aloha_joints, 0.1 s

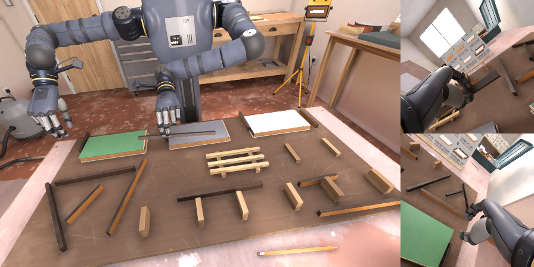R joints 54 87 -58 114 68 -56 33, 489 -428 155, 0 0 -100, 100 0 0, 34, tips 15 22 124, 23 71 125, 6 71 125, -10 40 66, -22 39 60. L joints 80 2 -104 99 14 -93 106, 536 -112 120, 47 0 -88, -88 0 -47, 13, tips 15 -32 124, 23 -60 125, 7 -60 125, -10 -43 56, -22 -41 51. Torso joints 634. Base. Camera 1009 -45 482, -78 7 -63, 14 99 -6
[1.389, 0.026, -1.823, 1.729, 0.243, -1.630, 1.856, 0.14, 0.015, -0.032, 0.124, 0.023, -0.060, 0.125, 0.007, -0.060, 0.125, -0.010, -0.043, 0.056, -0.022, -0.041, 0.051, 0.949, 1.513, -1.010, 1.988, 1.178, -0.969, 0.573, 0.35, 0.015, 0.022, 0.124, 0.023, 0.071, 0.125, 0.006, 0.071, 0.125, -0.010, 0.040, 0.066, -0.022, 0.039, 0.060, 0.634, 0.000, 0.000, 0.000]

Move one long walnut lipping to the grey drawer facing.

[1.375, 0.012, -1.880, 1.732, 0.138, -1.669, 1.907, 0.00, 0.018, -0.060, 0.112, 0.021, -0.045, 0.120, 0.005, -0.046, 0.119, -0.010, -0.043, 0.056, -0.021, -0.041, 0.051, 0.951, 1.508, -1.009, 1.988, 1.174, -0.975, 0.576, 0.36, 0.015, 0.022, 0.124, 0.023, 0.071, 0.125, 0.006, 0.071, 0.125, -0.010, 0.040, 0.065, -0.021, 0.039, 0.060, 0.634, 0.000, 0.000, 0.000]
